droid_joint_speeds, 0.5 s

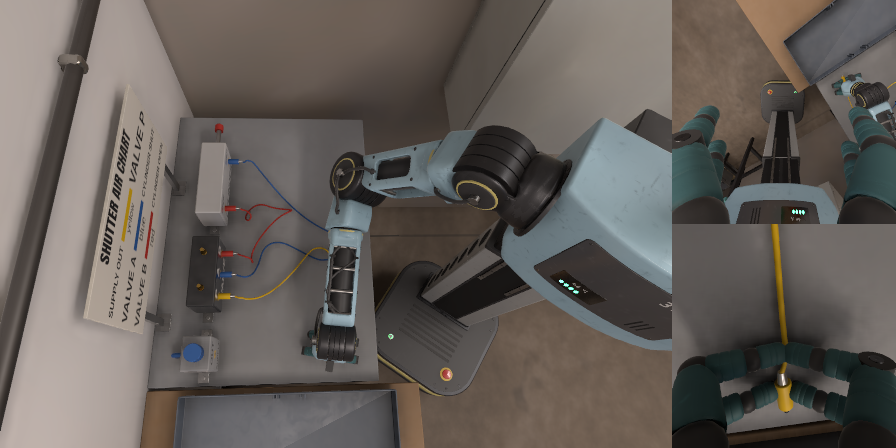R joints -1 44 -27 103 38 -82 -85, 354 -289 850, -3 -1 -100, -41 91 0, 0, tips 19 -4 107, 19 6 107, -19 11 106, -19 -12 106. L joints 131 10 -98 79 -50 98 -21, 411 -12 1366, 0 0 -100, 0 -100 0, 112, tips 19 66 131, 19 -66 131, -19 -66 131, -19 66 131. Torso joints 861. Base. Camera 444 -291 1847, -33 -15 -93, -56 83 6

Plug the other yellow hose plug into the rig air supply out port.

[-0.02, 0.07, 0.07, 0.16, 0.06, -0.12, 0.10, 1.00, 0.000, 0.000, 0.000, 0.000, 0.000, 0.000, 0.000, 0.000, 0.000, 0.000, 0.000, 0.000, 0.00, 0.01, 0.00, 0.01, 0.00, 0.00, 0.00, 0.00, 0.000, 0.000, 0.000, 0.000, 0.000, 0.000, 0.000, 0.000, 0.000, 0.000, 0.000, 0.000, 0.000, 0.000, 0.000, 0.000]
